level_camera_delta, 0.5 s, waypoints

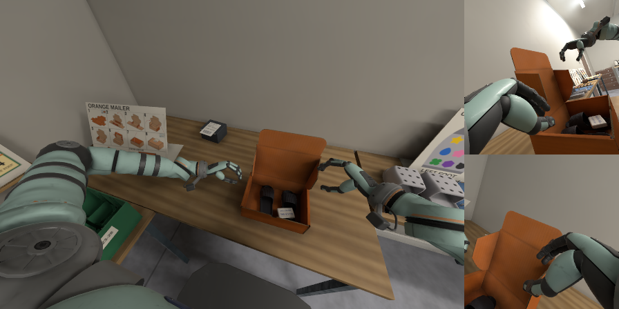R 245 359 255, -49 76 42, 5 -46 89, 39, tips 13 13 104, 18 65 105, 4 65 105. L 6 469 332, 74 62 -26, -66 64 -39, 10, tips 13 -28 104, 18 -50 105, 3 -51 105. Base. Camera 1426, -2 71 70, 100 3 0

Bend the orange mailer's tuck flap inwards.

R540447541501521530500t500501500i500500500m500500500 L510520494533524501501t500501501i500500500m500500500 B500500500
